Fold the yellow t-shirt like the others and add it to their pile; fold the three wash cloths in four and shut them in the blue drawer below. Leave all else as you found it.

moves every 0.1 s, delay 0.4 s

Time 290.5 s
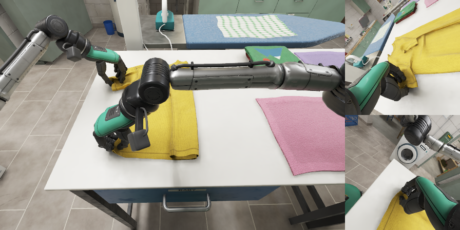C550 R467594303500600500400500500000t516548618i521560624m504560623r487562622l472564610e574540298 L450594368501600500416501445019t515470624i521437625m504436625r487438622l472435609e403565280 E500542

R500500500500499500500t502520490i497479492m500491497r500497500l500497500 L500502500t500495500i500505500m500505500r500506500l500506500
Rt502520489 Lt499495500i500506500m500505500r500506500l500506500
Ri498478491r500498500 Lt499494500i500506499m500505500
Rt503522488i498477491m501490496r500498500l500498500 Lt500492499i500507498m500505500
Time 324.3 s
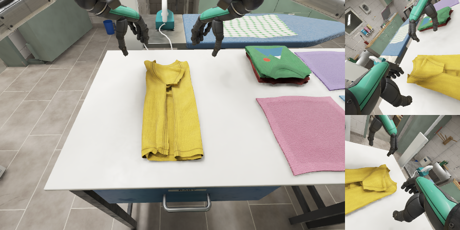C550 R525566378494600506435492576066t515506624i521588625m504588625r487588622l472590609e594531290 L470567378505600507436509423067t515494624i521412626m504412625r487412622l472410609e405540289 E500542

R496503504499502501500 L503502503499498499500
R493506508498504502500 L505505506498496498500
R490508511497505502500t500499500r500501500l500502499 L507508509497495497500
R487510514497507503500 L509511512497493497500
R485512516497508504500t500499500i500501500m500501500 L511512514497492496500
R485514517496508504500 L512514514496492496500
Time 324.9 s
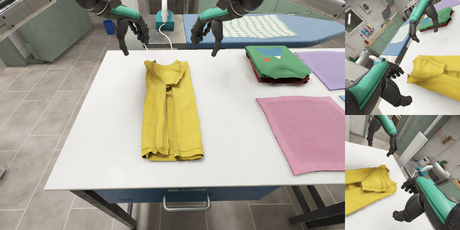C550 R525567379494600506437491577067t515506624i521588625m504588625r487589622l472590609e593531291 L471567378506600506437508422067t515494624i521412626m504412625r487412622l473409609e406540290 E500542

R484514518496508504500t500499500r500501500l499504499 L512515515496492495500
R484515518497509505500 L511516515496491495500
R484515517497509505500 L510516514497491496500
R487515514498508504500 L510515512498492496500
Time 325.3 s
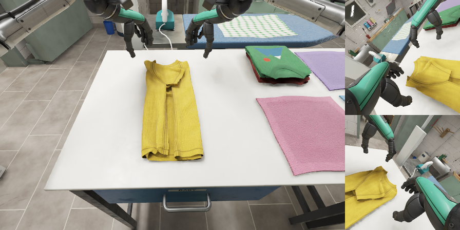C550 R520571384490599502444493583069t515505624i521589625m504589625r487589622l473588609e586533294 L475571383510599502445508417067t515494624i521412626m504412625r487412622l473409609e411542292 E500542

R488514512498506503500t500499500i500501500m500501500l500501500 L509514510498494496500
R492514509499504502500e483503503 L506514507499496497500
R494512506500503502500 L504513505499497499500
R498511503500502501500 L501512502
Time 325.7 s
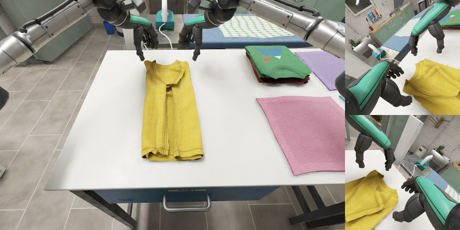C550 R513578391483599497455494589070t515504624i521589625m504589625r487590622l472592608e575536298 L480577389517599498456505410067t515494624i521412626m504412625r487412622l473409609e419544295 E500542

R499512500 L501511500
R500511500 L500511500
R500511500 L500512500
R500511500 L500512499
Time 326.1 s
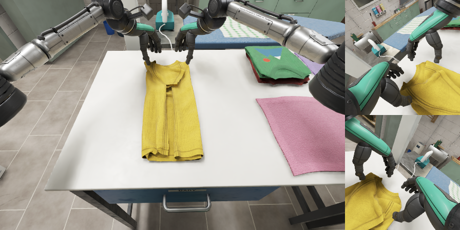C550 R509584395479598497461495592071t515504624i521590625m504590625r487590622l472591609e568538300 L483584392521598497463505407067t515494624i521412626m504412625r487412622l473409609e424546297 E500542

R500510500 L500510499
R500509499 L500508500
R500507500 L500508500
R501506500 L500506500
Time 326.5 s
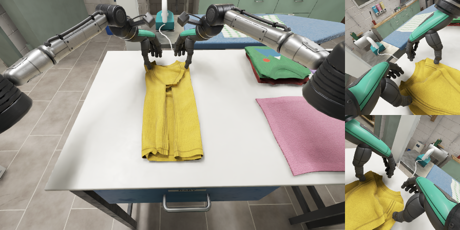C550 R509589396479598496462495592071t515504624i521590625m504590625r487590622l472591609e567540300 L483589392521598497463505407067t515494624i521412626m504412625r487412622l473409609e424548296 E500542

R500505500 L499505500
hold
L500504500t500501500
hold
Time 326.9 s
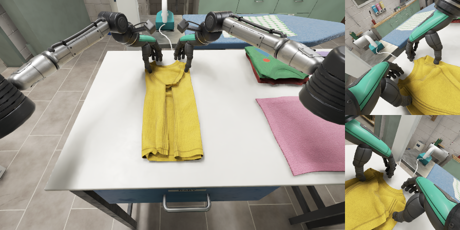C550 R509592396479598497462495592071t515504624i521590625m504590625r487590622l472591609e566542300 L483592392521598497463505407067t515494624i521412626m504412625r487412622l473409609e425550296 E500542

R500504500
Rt500499501
R500504500499500499500 L500503500499500500500
R499504501497500499500t499502500i500498500m500498500r501498500l500499500 L500503500497500501500t500499500i500501500m500503500r500502500l500503501
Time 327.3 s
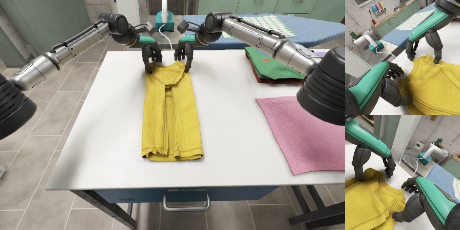C550 R509593396479598496462495592071t515504624i521590625m504590625r487590622l472591609e565543300 L483593393521598497463505407067t515494624i521412626m504412625r487412622l473409609e425550297 E500542

R499504501t499506500i499496500m500499500r501494500l500495501 Lt500496500m500501500r500505500l500505501
R500503500t500500499i500498500m500498500r500499500l500499500 Lt500489500i500504500m500503500l500505500
Rt500505500i500496500m500498500r500497500l499500499 Lt500499500i500499500m500501500r500501500l500500499
Rt500502500i500498500m500497500r500499500l499504499 Lt500492500i500503500m500503500r500503500l500502500
R500503500t500507500i500496500r500495500l499499499 Lt499501500i500501500r500501500l500499500
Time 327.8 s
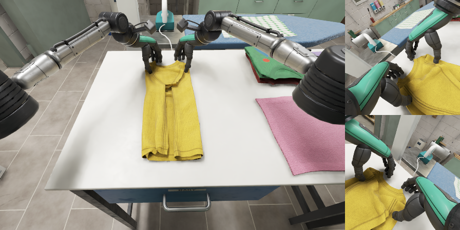C550 R509593396480598493462498593070t515504625i521589625m504589625r488589622l473589609e564542300 L483593392520598494463502407065t515493624i521412626m504413625r487413622l473411609e426549297 E500542

Rt500520499i500490500m500495500r500495500l499498499 L500502500t500495500r500503500l500503500
R500503499t502534495i499483499m500491499 L500502499t500483498i500507499m500504499r500503500l500503500
R501503498t502540490i499479497m500487499r500495500l500497498 L499502499t499496500i500504500m500505500r500504500l500504500
R501503498t502527492i500483497m500487499r500491500l500493499 L499502499i500505500e495498499
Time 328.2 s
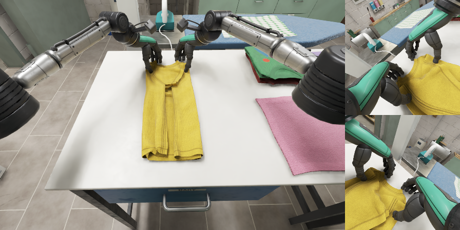C550 R509593396480598493462498593065t515506624i521585625m504587625r488585622l473585610e563542301 L483593392520598494463502407058t516488624i521415626m504416625r487417622l473415609e426549297 E500542

R502502497t500510497m500490499r500492500l499492500 L499502498t500491499i500506500m500503500r500505500l500505500
R502502496t499495503i500499500m500497500r500493500l500495500 L499502497t501477495i500513498m500506499
R502502496t498485506i500506502m500501501 L499502497t502466488i500518496m500510497r500504500l500504500
R501502497t498476506i500511502m500504501r499500500l500503500 L499501497t502474491i500515497m500510498r500505500l500505500
